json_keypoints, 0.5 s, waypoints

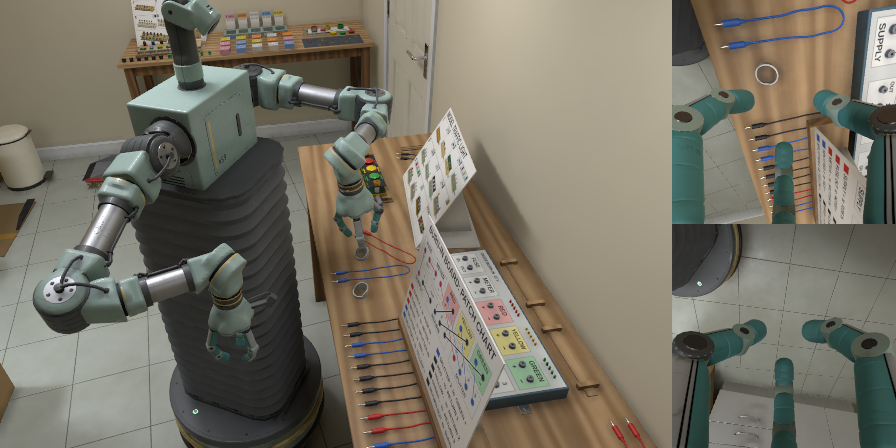R 303 -385 107, -2 -2 -100, 29 -96 1, 35, tips 0 -25 147, 22 13 147, -22 13 147. L 459 -13 199, 10 14 -98, 59 79 17, 56, tips 0 36 146, 31 -18 147, -31 -18 147. Base. Camera 838 -1031 1016, -33 74 -58, 93 37 -4
{"right": {"points": [304.6, -382.3, 227.2, 294.6, -358.1, 106.8, 310.5, -411.0, 107.6], "thumb": [0.0, -25.4, 147.0], "index": [21.8, 13.4, 146.8], "middle": [-22.3, 13.1, 146.9]}, "left": {"points": [447.4, -30.0, 316.7, 482.1, 17.2, 205.2, 436.8, -43.0, 191.9], "thumb": [0.0, 36.2, 146.4], "index": [31.4, -18.2, 146.8], "middle": [-31.4, -18.1, 146.8]}, "base": [0.0, 0.0, 0.000]}

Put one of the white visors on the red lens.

{"right": {"points": [304.7, -382.1, 227.0, 294.7, -358.1, 106.6, 310.6, -410.8, 107.4], "index": [22.0, 13.3, 147.0], "middle": [-22.3, 13.2, 147.0]}, "left": {"points": [449.8, -27.7, 134.5, 484.7, 18.4, 22.6, 439.3, -42.1, 9.8], "thumb": [0.0, 36.4, 147.1], "index": [31.6, -18.1, 146.9], "middle": [-31.1, -18.1, 146.8]}, "base": [-0.1, 0.0, 0.000]}
